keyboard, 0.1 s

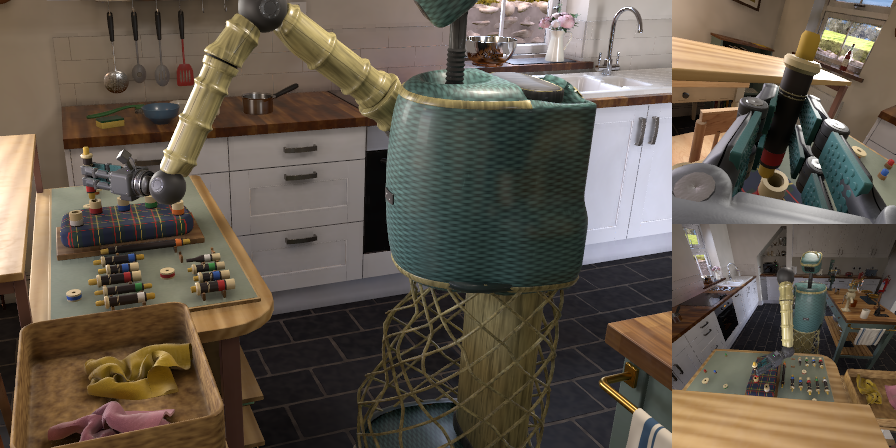R -607 554 1746, -91 1 42, 42 0 91, 22. Base. Camera 741, 0 36 93, 100 -1 0

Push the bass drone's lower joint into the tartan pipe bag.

> a1 w1 x22
